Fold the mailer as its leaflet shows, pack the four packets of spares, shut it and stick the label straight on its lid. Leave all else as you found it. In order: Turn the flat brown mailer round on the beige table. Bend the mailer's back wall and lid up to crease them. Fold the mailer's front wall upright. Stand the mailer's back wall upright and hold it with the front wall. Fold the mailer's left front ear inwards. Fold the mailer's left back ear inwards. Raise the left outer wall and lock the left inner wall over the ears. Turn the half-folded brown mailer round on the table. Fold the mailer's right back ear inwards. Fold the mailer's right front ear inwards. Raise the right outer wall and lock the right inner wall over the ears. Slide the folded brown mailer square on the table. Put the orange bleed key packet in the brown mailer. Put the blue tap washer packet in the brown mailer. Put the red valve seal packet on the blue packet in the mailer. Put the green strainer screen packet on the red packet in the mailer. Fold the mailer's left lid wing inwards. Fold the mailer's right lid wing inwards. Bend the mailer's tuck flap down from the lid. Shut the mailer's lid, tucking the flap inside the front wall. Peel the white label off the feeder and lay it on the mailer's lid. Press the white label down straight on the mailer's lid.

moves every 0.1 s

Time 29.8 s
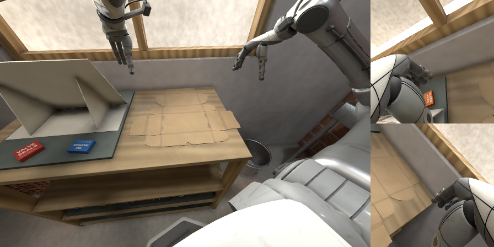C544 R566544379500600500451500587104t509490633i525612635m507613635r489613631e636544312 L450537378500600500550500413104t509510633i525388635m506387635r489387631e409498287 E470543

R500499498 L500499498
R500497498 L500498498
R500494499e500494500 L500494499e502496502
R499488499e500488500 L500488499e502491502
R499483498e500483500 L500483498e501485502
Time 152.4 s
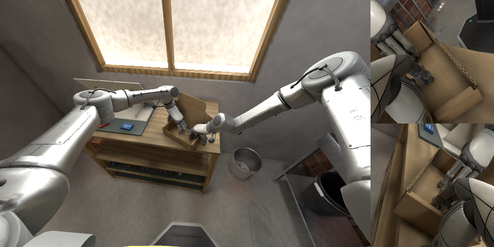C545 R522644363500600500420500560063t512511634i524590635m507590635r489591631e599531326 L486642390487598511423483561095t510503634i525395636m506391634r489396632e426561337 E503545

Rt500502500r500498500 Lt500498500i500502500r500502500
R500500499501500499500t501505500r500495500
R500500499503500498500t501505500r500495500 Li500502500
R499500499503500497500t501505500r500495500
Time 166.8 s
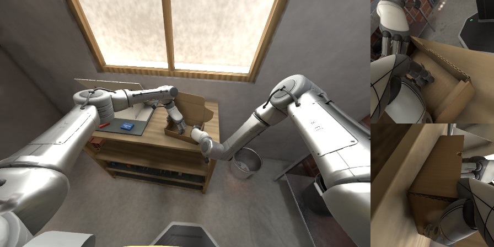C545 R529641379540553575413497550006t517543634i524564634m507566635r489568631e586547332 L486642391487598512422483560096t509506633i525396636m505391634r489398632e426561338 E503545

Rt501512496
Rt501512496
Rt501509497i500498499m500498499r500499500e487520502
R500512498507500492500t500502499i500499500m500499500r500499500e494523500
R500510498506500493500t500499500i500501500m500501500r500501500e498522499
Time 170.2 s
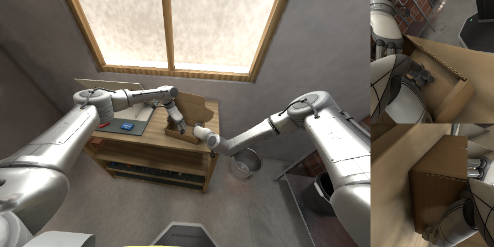C545 R531642385532551580407500538006t516538634i524560635m506560634r489560632e602556325 L486643391487598512422483561095t510505633i525396636m505390634r489398632e426560338 E503545

R501512497t501511497e497521498
R501512497508499496500t501511497
Rt501511497
R501512497t501511497
R501512497508499496500t501511497
Rt501511497
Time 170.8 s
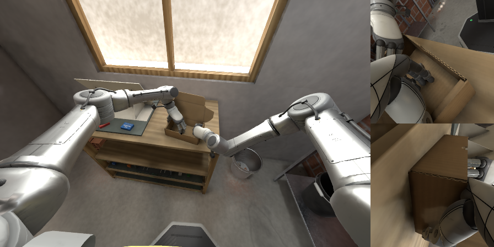C545 R531642385532551580407499538007t516537635i525560635m506560635r488560632e603558324 L486643391487598512422483561095t510505633i525396636m505391634r489398632e427561338 E503545

Rt501508498i500497499m500499500r500498499
Rt500502500i500499500r500499500
Rt500499500i500501500m500501500r500501500
hold
Ri500502500m500502500r500501500
Rt500500499m500502500r500502500
Rt500497499i500504500m500504500r500504500
Rt499493499i500508500m500508500r500509500
Rt498491500i500511501m500511501r500509499
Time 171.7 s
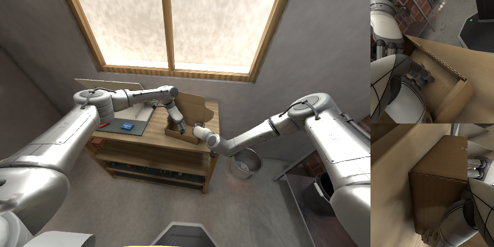C545 R531642385532552580407499538017t516533634i524565635m506566635r488565632e603558324 L486643391487598512422483561095t510505633i525396636m505390634r489398632e427560338 E503545

Ri500510501m500509501r500509499
Rr500507500
hold
hold
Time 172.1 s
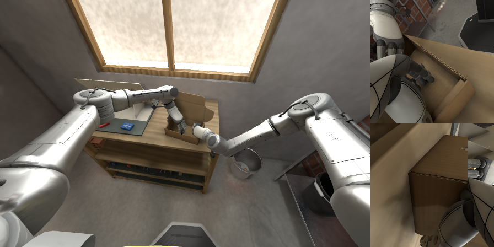C545 R531642385532552580407499538033t514526634i524575636m506575636r488576632e603558324 L486643391487598512422483561095t510505633i525396636m505390634r489398632e427560338 E503545

Rm500501500
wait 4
R502511497508499496500
R502508498504499497500
R502504499501499499500
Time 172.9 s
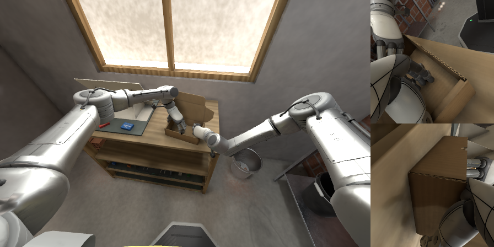C545 R531642385531554578407500537034t514526634i524575636m506576636r488576632e604557324 L486643391487598512422483561095t510505633i525396636m505390634r489398632e427560338 E503545

R502499500499499500500
R502495500497499501500
R501493499493500503500
R499494496489500505500e503484500
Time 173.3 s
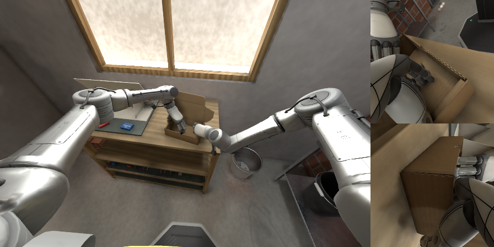C545 R531641384529563572407500537034t514526634i524575636m506576636r489576632e606553323 L486642391487598511422483561095t510504633i525396636m505390634r489398632e426560337 E503545

R497496494486500506500e504484499
R497498494484500506500e502485500
R496499494483500507500
R496499493483500507500
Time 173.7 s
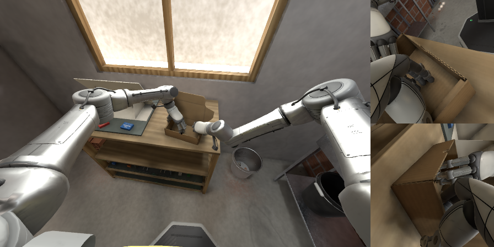C545 R529641381522580556407500537034t514526634i524575636m506576636r488576632e607546323 L486642391487598512422483561095t510504633i525396636m505390634r489398632e426560337 E503545

R497498494483500507500
R497499494482500507500
R497500494482500507500
R497499494484500506500
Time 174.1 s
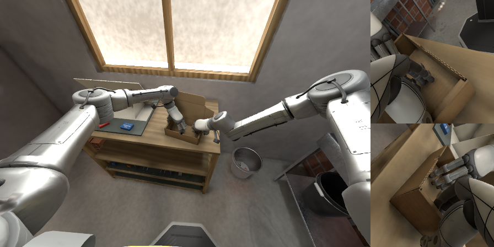C545 R528642378514593534407500537034t514526634i524575636m506576636r488576632e607541323 L486642391487598512422483561095t510504633i525396636m505390634r489398632e426560337 E503545

R498500496491500504500
hold
hold
R500500500500500500500
hold
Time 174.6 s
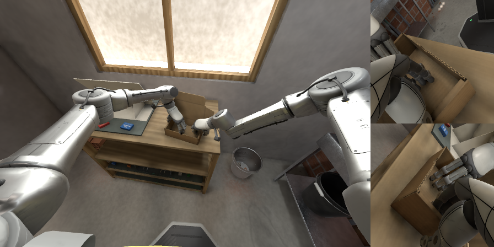C545 R527642377511595529407500537034t514526634i524575636m506576636r488576632e606539323 L486642391487598512422483561095t510504633i525396636m505390634r489398632e426560337 E503545

R500499499
hold
Re505508498
Re510516496
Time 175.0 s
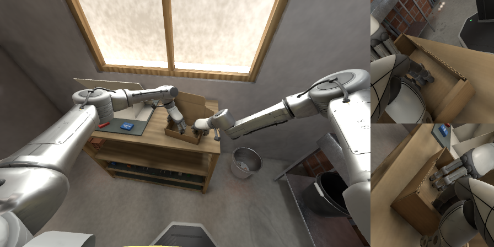C545 R527642377512595529407500537034t514526634i524575636m506576636r488576632e607540322 L486642391487598512422483561095t510504633i525396636m505390634r489398632e426560337 E503545

Re512522494
Re512527493
Re513531491
Re512534490
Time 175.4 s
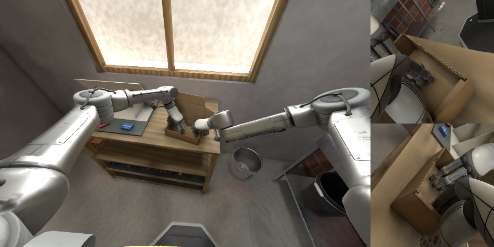C545 R527642377511595529407500537034t514526634i524575636m506576636r488576632e613550319 L486643391487598512422483561095t510504633i525396636m505390634r489398632e426560337 E503545

Re513539487
R500500500e510542486
Re507544485
Re504547484
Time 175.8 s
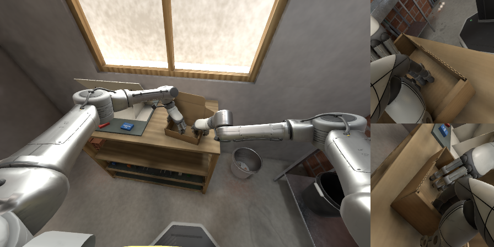C545 R527642377511595529407500537034t514526634i524575636m506576636r488576632e618566313 L486643391487598512422483561095t510504633i525396636m505390634r489398632e426560337 E503545

Re501547483
hold
hold
hold
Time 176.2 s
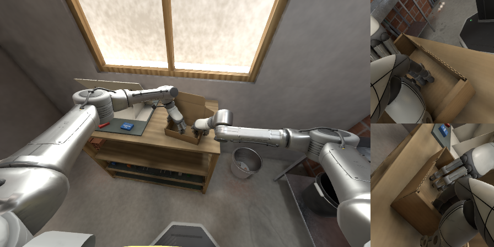C545 R527642377511595529407500537034t514526634i524575636m506576636r488576632e618578309 L486642391487598512422483561095t510504633i525396636m505390634r489398632e426560337 E503545

hold
Rt500503500i500495500m500496500r500496500 L499496500501493503500
R501499499t501505501i500494500m500495500r500494500 L499487503500486503500
Ri500494500m500494500r500494500 L499480505500482502500t500499501i500499500r500496500
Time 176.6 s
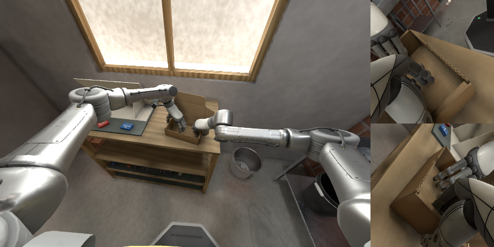C545 R528642377511595529407500537026t515529635i524570636m506572636r489571632e618578308 L486639391484598509416481550093t510502634i525396636m506390635r489398632e424558337 E503545

Rt501505500i500494500m500494500r500494500 L498476503500481500500t499505500i500495500m500501500r500492500
R500499498t501506500i500494500m500494500r500494500 L495472499498481498500
Rt501506500i500493500m500494500r500494500 L492470494496483495500
R500499499t501505500i500493500m500494500r500494500 L489469490494484494500e475483493
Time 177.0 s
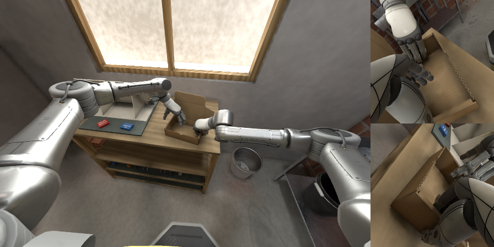C545 R528642377511595529407500537013t516534635i525563636m506565636r489565632e619578308 L484630391485599503406485530100t509507634i525391636m506391635r489390632e416552335 E503545

R501498500t501506500i500493500m500494500r500494500 L486469488494484493500
R508497506500495500500t501504499i500493499m500494499r500494500 L483468486495483493500
R515498514500489500500t500501500i500498499m500494500r500494499 L479468484497483493500
R520499519500485500500t501511497i499493498m500498499r500497499 L475468483498483494500
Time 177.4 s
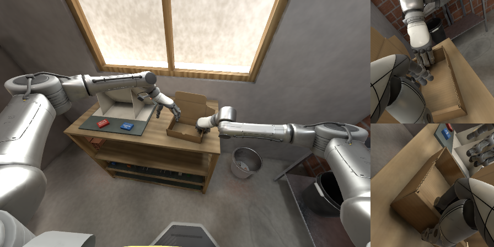C545 R532641381509595530404500527007t516535635i525558636m506558636r488558632e620573309 L477615385496600494400496504100t509507634i525391636m506391635r489390632e400544329 E503545

R521500521500485500500t503526491i497487495m500496497r500497499 L472469483499482494500
R518500519500487500500t505537483i496480491m500493495r500495498e493473512 L471469482500482494500e459478469
R514501515500490500500t505538481i495478489m500491495e492482510 L469469482500482494500
R508501507500494500500t505538482i496476489m499490495r501494497 L470469482501482494500
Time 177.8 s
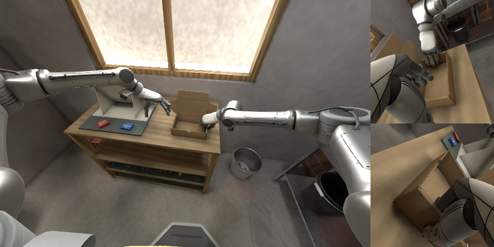C545 R538642388503595531401500511003t517539634i524559636m507559635r488557632e619561313 L466604379505600494402504481100t509507634i525391636m506391635r489390632e382534316 E503545

Rt504537482 L470471481500482494500
Rt504537482 L471470481500482494500
Rt505537482m500490495 L470470482500482495500
Rt505537482 L470470482501482495500e476480458
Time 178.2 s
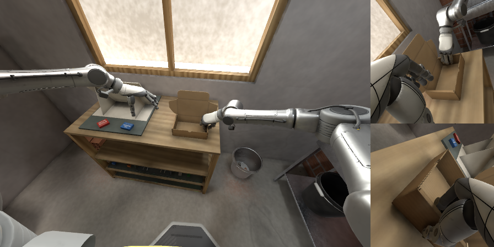C545 R539641389503595531400500510003t517539635i526558637m505558635r489557632e619560314 L454592372514599498411512456100t509507634i525391636m506391635r489390632e368526298 E503545

Rt505537481 L471470481501482495500e479481457
Rt505537481 L471470481501482494500e481483455
Rt505537482 L471470481500482494500
Rt505537482 L471470481500482495500
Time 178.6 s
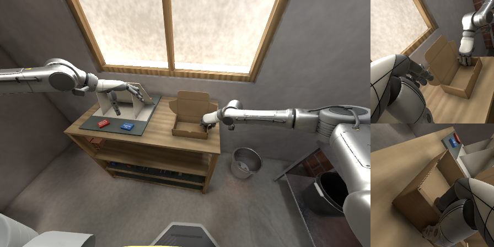C545 R539642389503595531400500510003t517539634i526558637m506558635r489557631e619560314 L440578364523597505429520432100t509507634i525391636m506391635r489390632e360519278 E503545

Rt505537482 L472470481501482495500
Rt505537482m500491495 L472470481501482495500
Rt505537482 L473472483501483495500
Rt505537482i494476488 L483482489500489497500
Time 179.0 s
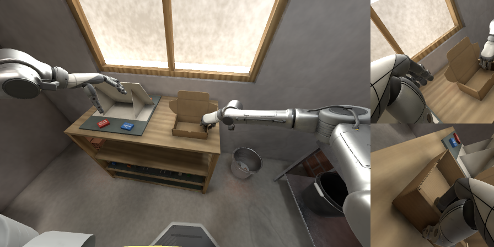C545 R539642389503595531400500510003t517539634i526558637m506558635r489557631e619560314 L429566357528595513450526418100t509507634i525391636m506391635r489390632e355515258 E503545

Rt505537482 L495493495
Rt505537482
Rt505537482r500495498
Rt505537482
Rt505537482m500491496
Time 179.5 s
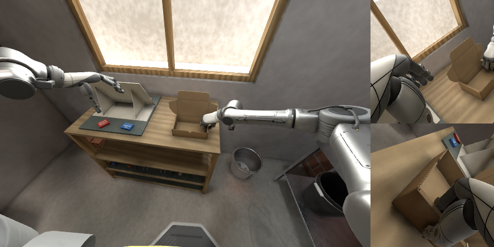C545 R539642389503595531400500510003t517539634i526558636m506558635r489557631e619560314 L428566357528595513451525417100t509507634i525391636m506391635r489390632e355515255 E503545

Rt505537482 L501498499
Rt505537482
Rt505537482
Rt505537482
Rt505537482
Rt505537482
Rt502520493i497488495m499496498r500497499
Rt500499500i500499500m500499500r500499500
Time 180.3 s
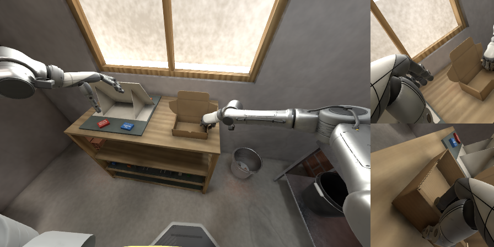C545 R539642389503595531400500510004t516538635i525558636m507558635r489558632e619560314 L428566357528595513451525417100t509507634i525391636m506391635r489390632e355515255 E503545

Ri500501500m500501500r500501500
hold
Rt500501500i500501500m500501500r500502500
Rt500500499m500501500
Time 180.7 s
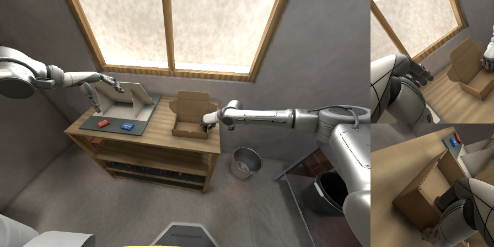C545 R539642389503595531400500510008t516536635i526560637m507560636r489559632e619560314 L429566357528595512451525417100t509507634i525391636m506391635r489390632e355515255 E503545

Rt499496499i500505499m500506499r500505500
Rt499493499i500513499m500510499r500509500
Rt499492500i499514498m500510500r500511500
Rt499492500i499511499m499510501r500509500
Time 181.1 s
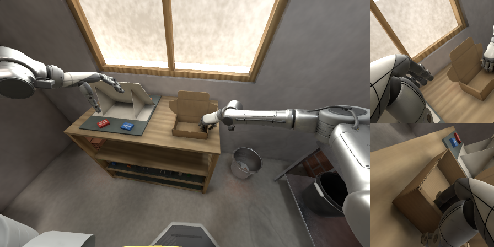C545 R539642389503595531400500510027t515529634i525573635m507570635r489570632e619560314 L428566357528595513451525417100t509507634i525391636m506391635r489390632e355515255 E503545

Rt499492500i499507500m499509501r500510500
Rt498491500i500508500m499510500r500511500
Rt499491500i500508500m500509500r500511500
Rt499495500i500505500
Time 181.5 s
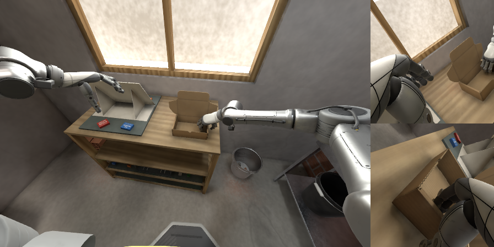C545 R539642389503595531400500510048t513518634i525583635m506582635r489583632e619560314 L428566357528595513451525417100t509507634i525391636m506391635r489390632e355515255 E503545

Rt500499500
hold
R500493499
R500482499
R501470499
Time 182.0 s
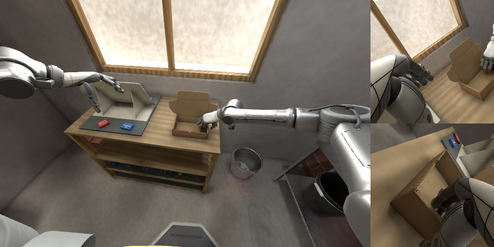C545 R539639389503595531400500510049t513518634i525584635m507584635r489585632e619559314 L428566357528595512451525417100t509507634i525391636m506391635r489390632e355515255 E503545

R501462497
R503459495498502501500
R506459492496505503500
R510459487494509505500
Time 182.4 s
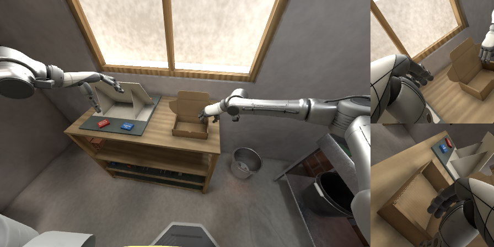C545 R540624387502596529401499513049t513518634i525584635m507584635r489585632e623550312 L428566357528595513451525417100t509507634i525391636m506391635r489390632e355515255 E503545

R514460483492512507500e519477485
R516460480490513508500e520476482 Le500500504
R516460480490514508500e519478481
R516461479489514508500e519480479
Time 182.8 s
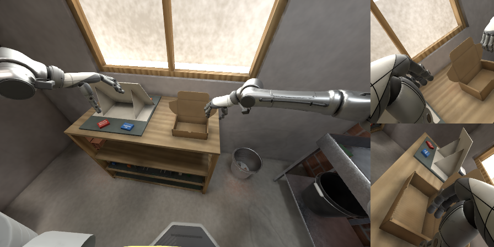C545 R545608379497598517405491531049t513518634i525584635m507584635r489585632e632541304 L428566357528595512451525417100t509507634i525391636m506391635r489390632e355515255 E503545

R515460480490514508500e517480479
R516460479490514508500e517478476 L501499499
R516460479490514509500
R516460479489514509500
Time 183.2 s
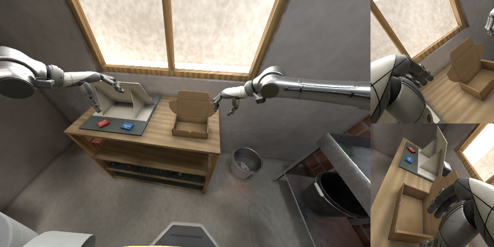C545 R551591371487599505415486551049t513518634i525584635m507584635r489585632e640531293 L429566357528595512451525417100t509507634i525391636m506391635r489390632e355515255 E503545

R516461480489514508500
R516461480490514508500
R517461480490514508500
R513469483492510506500
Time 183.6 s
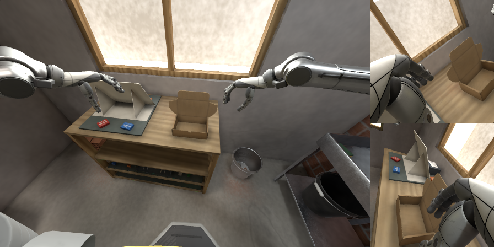C545 R557575362475597495429486569049t513518634i525584635m507584635r489585632e646524281 L429566357528595512451525417100t509507634i525391636m506391635r489390632e355515255 E503545

R506484491496505503500
hold
hold
hold
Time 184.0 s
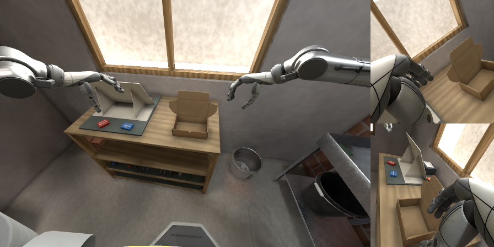C545 R558571360472596492433486573049t513518634i525584635m507584635r489585632e647522279 L429565357528595513451525417100t509507634i525391636m506391635r489390632e355515256 E503545

hold
R501499498
R502499497
hold
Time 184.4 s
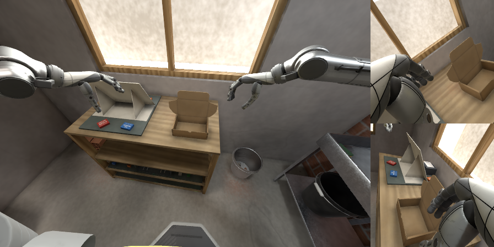C545 R559571360472596492433486573049t513518634i525584635m507584635r489585632e647522278 L429565357528595513451525417100t509507634i525391636m506391635r489390632e355515255 E503545

hold
hold
R500498499e498497503 L500498499
R500493498e498491502 L500493499e500494502
R500487498e499486502 L500487499e500487502
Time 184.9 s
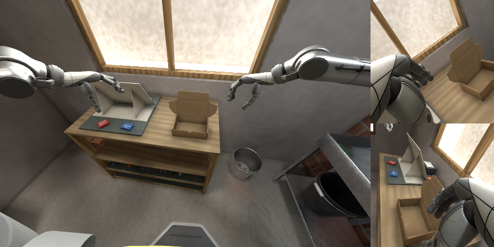C545 R559571360472596492433487573049t513518634i525584635m507584635r489585632e647521278 L429565357528595512451525417100t509507634i525391636m506391635r489390632e355515255 E503545

R500480499e499481502 L500480498e500481502
R501475499e499478502 L501475498e500478502
R501471499e499477502 L501471499e500477502
R501471499e499477502 L500471499e500477502
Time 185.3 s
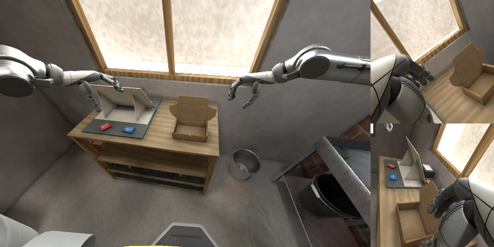C545 R559570360472596492433486573049t513518634i525584635m507584635r489585632e647521278 L429564357528595513451525417100t509507634i525391636m506391635r489390632e355515255 E503545

R500475499e499478502 L500475499e500477502
R500478498e499478502 L500478499e500478503
R500479498e499478502 L501477499e500478503
R500478499e499479502 L500478499e500478502
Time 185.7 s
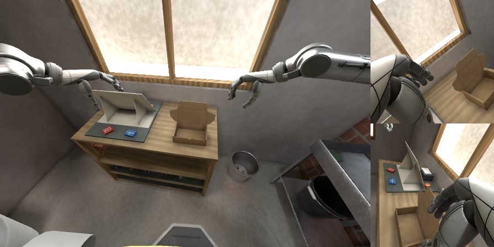C545 R559569360472596492433486573049t513518634i525584635m507584635r489585632e647521278 L429564357528595513451525417100t509507634i525391636m506391635r489390632e355515255 E503545

R500477499e499479503 L500477498e500478502
R500477499e499479502 L500476499e500478502
R501478498e499479502 L501478498e500479503
R501479498e499480502 L501478499e500479503
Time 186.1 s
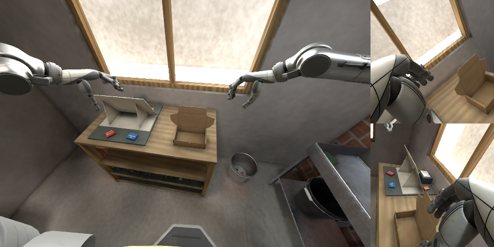C545 R559569360472596492433486573049t513518634i525584635m507584635r489585632e647521278 L429564357528595513451525417100t509507634i525391636m506391635r489390632e355515255 E503545

R500478499e499480502 L500479499e500479503
R500478499e499480503 L500478499e500479503
R500480499e499480503 L500480498e500479503
R501486498e499482503 L500485498e500481503
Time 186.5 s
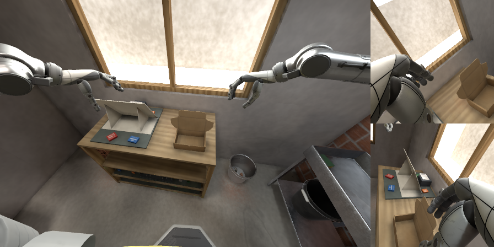C545 R559570360472596492433486573049t513518634i525584635m507584635r489585632e647521278 L428564357528595512451525417100t509507634i525391636m506391635r489390632e355515255 E503545

R500492498 L501492499e500489503
hold
hold
hold
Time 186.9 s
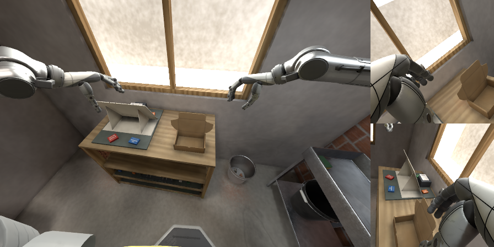C545 R559571360472596492433486573049t513518634i525584635m507584635r489585632e647521278 L429566357528595513451525417100t509507634i525391636m506391635r489390632e355515255 E503545

R501499499
hold
B501502500
B504508499
B508516498
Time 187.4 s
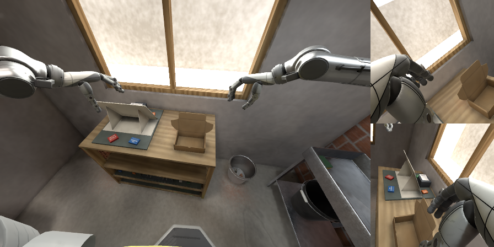C545 R559571360472596493433486573049t513518634i525584635m507584635r489585632e646521279 L428565357528595513450525417100t509507634i525391636m506391635r489390632e354515256 E503545

B512524497
B515531496
B519538495
B522544495
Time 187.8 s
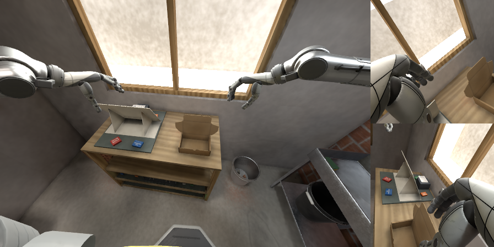C545 R559571360472596492433486573049t513518634i525584635m507584635r489585632e646521279 L428565357528595513451525417100t509507634i525391636m506391635r489390632e354515256 E503545

B525549494
B527554493
B529558492
L498500499 B531562492
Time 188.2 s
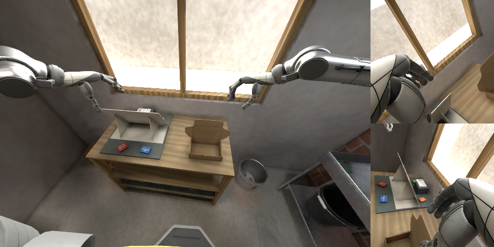C545 R559571360472596492433486573049t513518634i525584635m507584635r489585632e646521278 L428565357528595513451525417100t509507634i525391636m506391635r489390632e355515256 E503545

B533565492
B533566492
B533567492
B533567492
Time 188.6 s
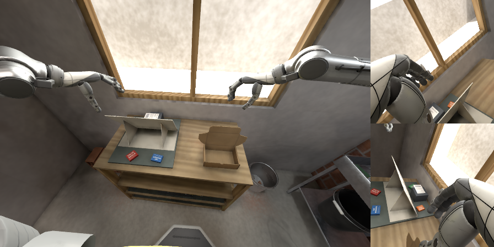C545 R559571360472596492433486573049t513518634i525584635m507584635r489585632e647521278 L429566357528595512451525417100t509507634i525391636m506391635r489390632e355515255 E503545

B533566492
B533564492
B531560492
B529556493
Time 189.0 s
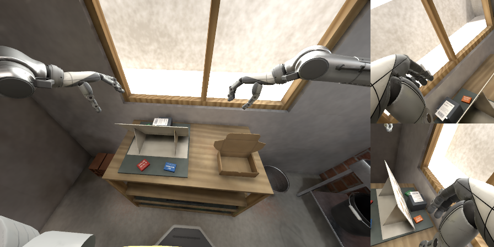C545 R559571360472596492433487573049t513518634i525584635m507584635r489585632e647521278 L429566357528595512451525417100t509507634i525391636m506391635r489390632e356515255 E503545

B526553494
B524548494
B521542494
B517535495
